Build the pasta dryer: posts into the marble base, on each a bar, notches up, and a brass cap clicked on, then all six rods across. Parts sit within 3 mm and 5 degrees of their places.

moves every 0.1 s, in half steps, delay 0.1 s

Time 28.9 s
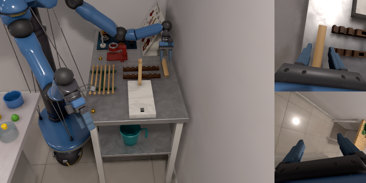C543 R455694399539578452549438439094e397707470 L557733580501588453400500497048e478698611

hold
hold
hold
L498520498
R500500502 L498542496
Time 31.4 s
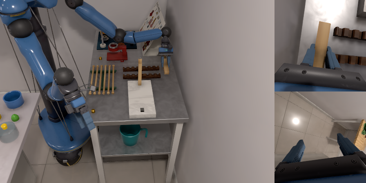C543 R455694400539578452549438439094e397707470 L556740573503590456400503499031e476700607

L489460429524520481500
L487462429524522481500
L487464429524522481500
L485466429524522481500
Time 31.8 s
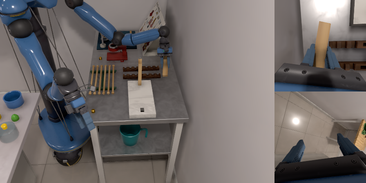C543 R455694399539578452549438439094e397707470 L554731557511595472403516517031e474699595

L483466430524522481500
L483466430524522479500
L483466428524522479500
L481468430524522481500
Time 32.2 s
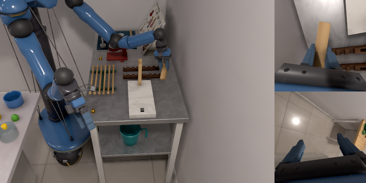C543 R455694399539578452549438439094e397707470 L551723542522597487410525537031e471697583

L479470430524522481500
L477474430524522481500
L475476430524522481500
L473478431522522481500
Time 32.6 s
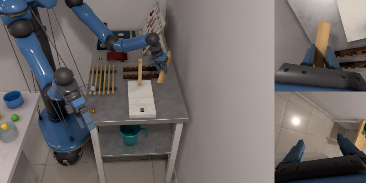C543 R455694399539578452549438439094e397707470 L546717526535594500422529556031e467693570

L470482433522522481500
L468488435522522479500
L466490438522522479500
L464496440522522479500
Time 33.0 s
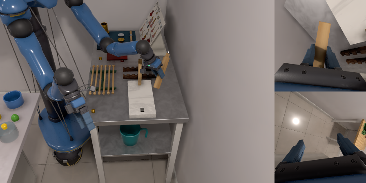C543 R455694399539578452549438439094e397707470 L540713511549587508438528573031e459691560

L462498440522524479500
L460500440522524479500
L458502441522522479500
L457506443521522477500
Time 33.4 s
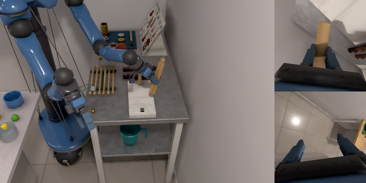C543 R455694399539578452549438439094e397707470 L532713498563576512456523587031e450692553

L455508443521524477500
L455510443522524479500
L455510445520522479500
L453510445520522479500
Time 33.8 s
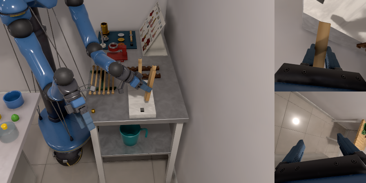C543 R454694399539578452549438439094e397707470 L522715485577563511475513596031e441693548

L454512449518522480500
L463510458514518484500
L472508471511512489500
L486502484505506493500
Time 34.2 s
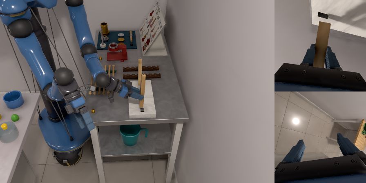C543 R454694399539578452549438439094e397707470 L513718474587549506491502600031e433693545

hold
hold
hold
hold
L510508503
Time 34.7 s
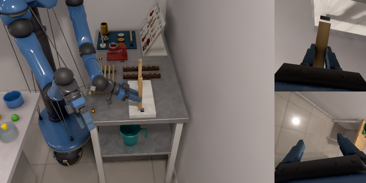C543 R455694399539578452549438439094e397707470 L511718472588547505494500600031e432693544

L521516504
L517520504
L508520503
L502518502
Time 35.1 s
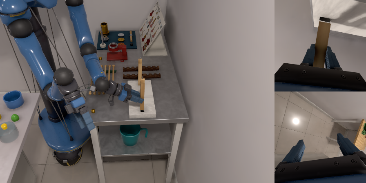C543 R455694399539578452549438439094e397707470 L514721472588547505494500600031e433692544

L500514500
L500516500
L500522500500502502500
L498526500
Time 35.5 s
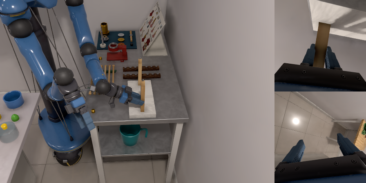C543 R454694399539578452549438439094e397707470 L514725472588547505494500600031e434691543

L498526502
L498514500
L498504500
hold
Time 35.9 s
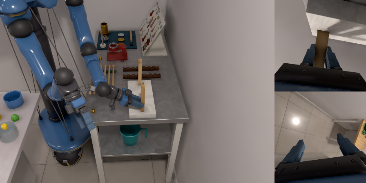C543 R455694399539578452549438439094e397707470 L514730472588547504495500600031e434691543

hold
L498502500500500502517
hold
hold
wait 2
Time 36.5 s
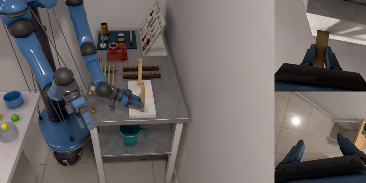C543 R454694399539578452549438439094e397707470 L514730472588547505495500600031e434691543

hold
L488496499
L466492498
L451492498
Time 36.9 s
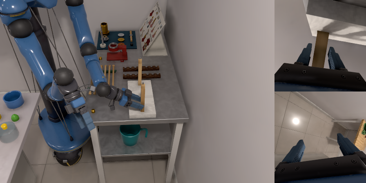C543 R454694399539578452549438439094e397707470 L513730472588548505495500600048e433691543

L449490498
L462492499
hold
hold
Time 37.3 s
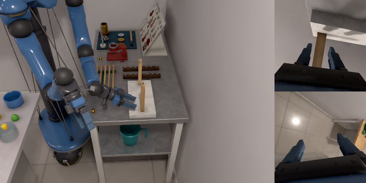C543 R454694399539578452549438439094e397707470 L503728472588548504495500600048e428696545

hold
hold
R500496500 L498494500
R500488500e500488498 L498486500e500486498
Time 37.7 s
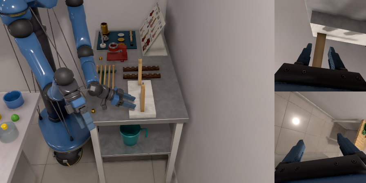C543 R455694399539578452549438439094e397707470 L503728472588548505495500600048e428696545

R500476500e500476500 L500476500e500472498
R498464500e498464500 L500466502e500462498
R498456502e500458498 L500456502e500458500
R498446502e503452496 L500446502e500456498
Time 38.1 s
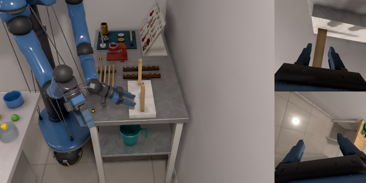C543 R455689399539578452549438439094e397702470 L503723471588548505495500600048e428691545

R500446500e503452494 L500446502e500456498
R500452500e502454498 L500452500e500456498
R500458500e500458500 L500458500e500456498
R500456500e500456498 L498456500e500456498
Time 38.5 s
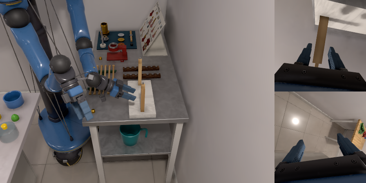C543 R454678399539578452549438439094e398692469 L503712472588548505495500600048e428682545

R500456500e500456498 L498454500e500456498
R500456502e500458500 L500456502e500456498
R500456502e500456500 L500456502e500456498
R500456500e500456500 L500458500e500454498
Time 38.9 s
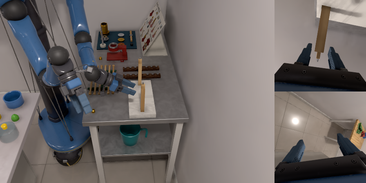C543 R455668399539578452549438439094e398682469 L503702471588548505495500600048e428672545

R500456500e500456498 L500456500e500456498
R498458500e500458500 L500456500e500458498
R498458500e500460500 L498458502e500458498
R500460500e498460500 L498460502e500456498
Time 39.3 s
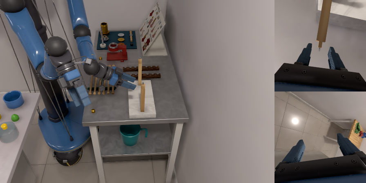C543 R455659399539578452549438439094e398672469 L503693471588548505495500600048e428662545

R500464502e496460502 L500464500e500454498
R500474502e497470504 L500474500e500462498
R500486500 L500486500e500480498
R500496500
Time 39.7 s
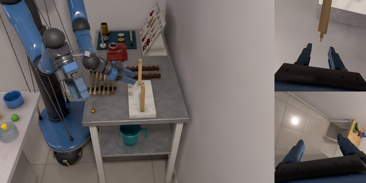C543 R454651399539578452549438439094e397664470 L503685472588548505495500600048e428653545

L500498500
hold
hold
R500500504500498500460 L499500506
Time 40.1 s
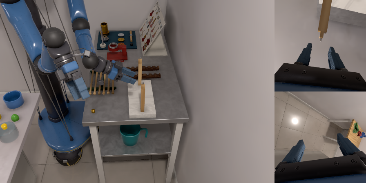C543 R455651399539578452549438439094e397664470 L503685471588548505495500600048e428653545

R507508521496492502460 L497504527502498502500
R513518543493484505460 L496508551505496505500
R520528564491476505500 L495512577505496509500
R526536579489470505500 L494514597505498511500
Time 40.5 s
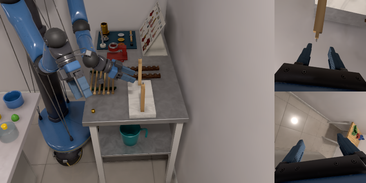C543 R456654404540578452554437444094e397666473 L502686477587549507494498600048e427658549

R527540587487468508461 L491514606506500513500
R527540587485466508500 L491512606506500513500
R525540586485466508500 L491510604505502511500
R523542586487466508500 L491510604503502512500
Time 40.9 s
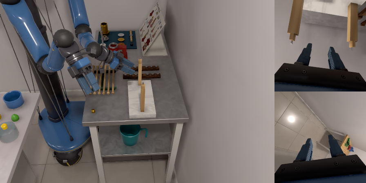C543 R462662422548575455569436465044e393675486 L501689499582557509494494600048e425673567

R523542586487468508500 L491508604502504514500
R523542588487468508500 L491506604500506514500
R523542590487466508500 L491506604499508512500
R521540592487466508500 L491504604499508512500
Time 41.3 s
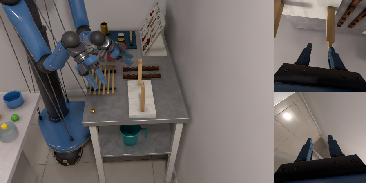C543 R467672441554574460578438491044e387682498 L499691522576565506499492600048e421683585

R519542592487466508500 L492504602498508514500
R517542591487466508500 L492504602498508514500
R515542591487468510500 L494506601497508512500
R515542591487468510500 L494508601499508512500
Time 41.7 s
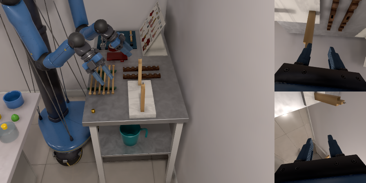C543 R472681461559573466581444518044e380686508 L497692544569573500507494600048e416688602

R513542593487466508500 L496508603500508514500
R512542595487466508500 L496510603500508514500
R513542593487466508500 L498510603499506512500
R515542591487466508500 L498510603499506512500
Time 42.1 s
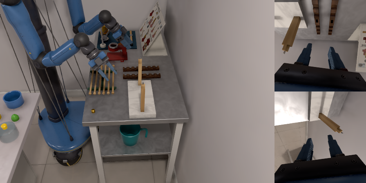C543 R475690482561574473577452543044e373688515 L496694567561579494514497599048e408690614

R519542590487466508500 L498512603502506514500
R523542588487466508500 L500512603502506514500
R527542585489468507500 L502512600502506514500
R530544583489468507500 L501512595501506512500
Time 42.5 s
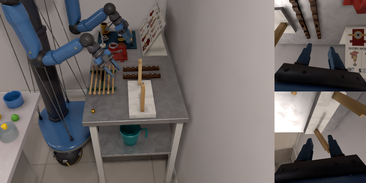C543 R479700502563576481565462566044e370689518 L495697590552585491519499598048e401689617

R534542580487466508500 L501510576501504510500
R536542580487466508500 L501508554501502508500
R538542578487466508500 L499504528
R541542576487466508500
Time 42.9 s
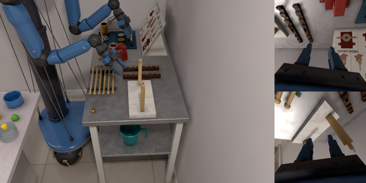C543 R486709520562578489548474584044e374688520 L496699606545589489523500597048e402689615

R543542573487466508500
R545542573487466508500
R547542573487468508500
R549542571487468508500
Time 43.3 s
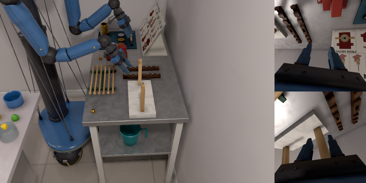C543 R496719536559581496526486595044e384685524 L495699607545589489523500597048e402689615

R550542566487468506500
R550540562489468505500
R540532549491474505500
R528520535492482503500
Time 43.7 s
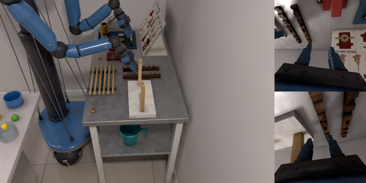C543 R507729551555584501503497600044e397679530 L496699608545589490523500597048e402689615

R514510518496490502500
hold
hold
R500498498
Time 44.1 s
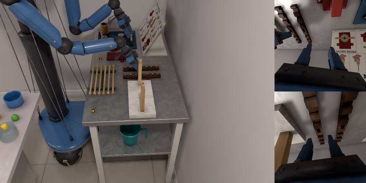C543 R511732556553585503494500600044e403676532 L496699608544589490523500597048e402689615

hold
R502498500
R502498500
hold
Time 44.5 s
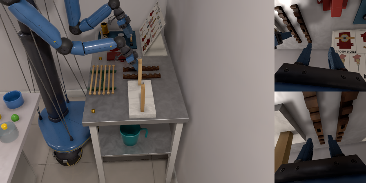C543 R511731556553585503494500600044e403676532 L496699607545589490523500597048e402689615

hold
R502520498
R508544497
R514558498
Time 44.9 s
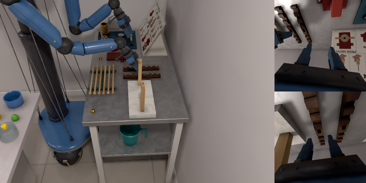C543 R511735555553585503494500600044e404676532 L495699607545589490523500597048e402689615

R520558500
R522548499
R518534500
R510516501
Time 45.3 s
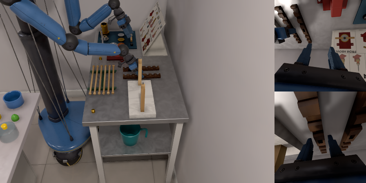C543 R516746555553585503494500600044e411670534 L496699607545589490523500597048e402689615

hold
hold
hold
hold
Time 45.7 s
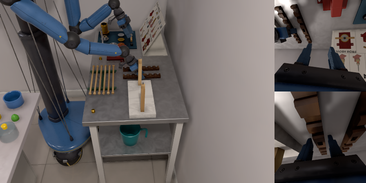C543 R517747555553585503494500600044e414668534 L496699607545589490523500597048e402689615

hold
hold
R498500502
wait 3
R500500500500502500460
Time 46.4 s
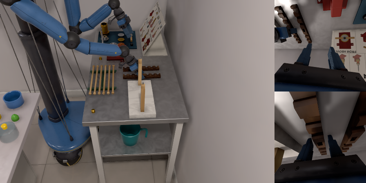C543 R517747556553585503494500600044e414668534 L496699607545589490523500597048e402689615

R500500500500502500460
R500500500500500500460
hold
R500498500500500500466
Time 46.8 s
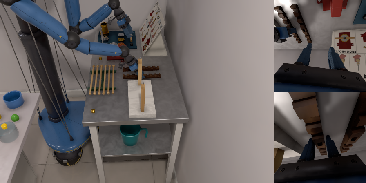C543 R517748556553585503495500600027e414668535 L496699607544589490523500597048e402689615

R500498500
R500484500
R500458500
R500432498
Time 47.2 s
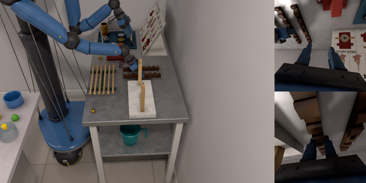C543 R517745556553585503495500600025e413668534 L496699607544589490523500597048e402689615

R500406498
R500394496
R501390494
R503390488
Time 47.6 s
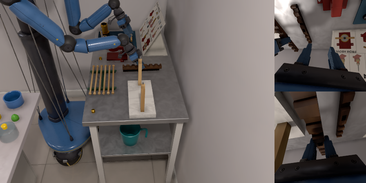C543 R516725555553585503495500600025e408672533 L496699607545589490523500597048e402689615

R502390482
R501392474
R502394466
R502400453
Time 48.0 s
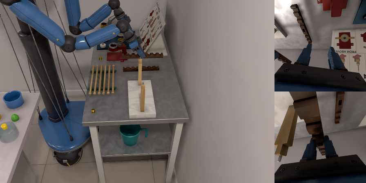C543 R517701550553585503494500600025e410672532 L496699607544589489523500597048e402689615

R503408439
R501424423
R499442409
R500460397
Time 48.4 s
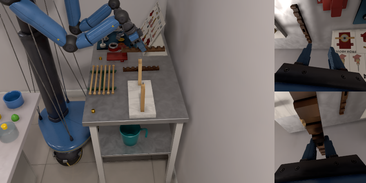C543 R517683536553585503494500600025e414669527 L496699608545589489523500597048e402689615

R501476393
R499488391
R499494389
R499500389
